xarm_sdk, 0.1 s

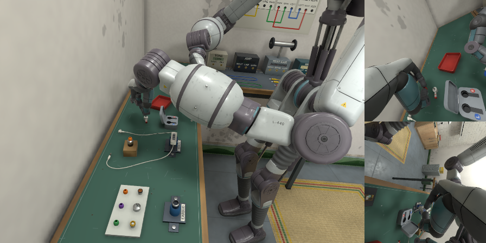R 449 -26 103, 69 35 -63, -51 86 -8, 2, tips 24 39 134, 27 68 136, 9 54 84. L 609 -45 49, 2 -6 -100, -34 94 -6, 0, tips 24 -44 133, 28 -68 135, 8 -56 79. Camera 668 675 489, -25 -80 -55, -97 24 9
right.set_servo_cartesian([449.2, -25.7, 103.2, -173.1, 50.6, -143.9])
right.set_gripper_position(13)
right.move_thumb(24.5, 38.8, 133.5)
right.move_index(27.4, 67.7, 135.8)
right.move_middle(8.6, 54.3, 83.6)
left.set_servo_cartesian([608.7, -44.8, 49.3, -176.4, -0.1, -160.3])
left.set_gripper_position(0)
left.move_thumb(24.4, -43.6, 132.6)
left.move_index(27.7, -68.3, 134.9)
left.move_middle(8.4, -55.5, 78.8)

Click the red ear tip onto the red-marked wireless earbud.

right.set_servo_cartesian([449.1, -25.6, 103.2, -173.1, 50.6, -143.9])
right.set_gripper_position(2)
right.move_thumb(24.2, 41.5, 131.9)
right.move_index(27.7, 65.6, 134.6)
right.move_middle(8.6, 54.3, 83.7)
left.set_servo_cartesian([603.2, -54.3, 35.8, -176.1, -0.1, -160.3])
left.set_gripper_position(2)
left.move_thumb(25.0, -47.3, 131.1)
left.move_index(28.4, -65.4, 133.2)
left.move_middle(8.4, -54.7, 79.4)
